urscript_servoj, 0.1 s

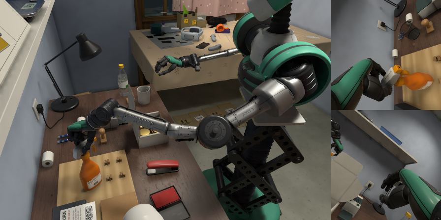R joints -31 54 12 119 12 12 38, 467 -286 265, 75 34 -57, 51 24 82, 13, tips 15 33 124, 24 61 125, 7 61 125, -10 40 66, -22 39 59. L joints 62 26 -42 57 42 -55 -26, 716 261 224, 25 32 -91, -82 57 -2, 12, tips 15 -29 124, 15 -68 125, 7 -45 62, -10 -43 56, -22 -42 51. Torso joints 312. Base. Camera 389 839 821, 3 -81 -58, -100 -4 0
servoj([-0.5411, 0.9438, 0.2113, 2.0784, 0.2140, 0.2160, 0.6651]) # right
rq_move(220) # right
set_thumb([0.015, 0.033, 0.124]) # right
set_index([0.024, 0.061, 0.125]) # right
set_middle([0.007, 0.061, 0.125]) # right
set_ring([-0.010, 0.040, 0.066]) # right
set_little([-0.022, 0.039, 0.059]) # right
servoj([1.0743, 0.4604, -0.7273, 0.9962, 0.7267, -0.9559, -0.4564]) # left
rq_move(222) # left
set_thumb([0.015, -0.029, 0.124]) # left
set_index([0.015, -0.068, 0.125]) # left
set_middle([0.007, -0.045, 0.062]) # left
set_ring([-0.010, -0.043, 0.056]) # left
set_little([-0.022, -0.042, 0.051]) # left
set_torso([0.312])
set_base([0.000, 0.000, 0.0000])

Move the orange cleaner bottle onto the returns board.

set_little([-0.021, 0.039, 0.059]) # right
rq_move(172) # left
set_thumb([0.015, -0.012, 0.124]) # left
set_index([0.015, -0.081, 0.125]) # left
set_middle([0.007, -0.044, 0.068]) # left
set_ring([-0.010, -0.042, 0.060]) # left
set_little([-0.022, -0.041, 0.054]) # left
set_base([0.000, 0.000, -0.0001])
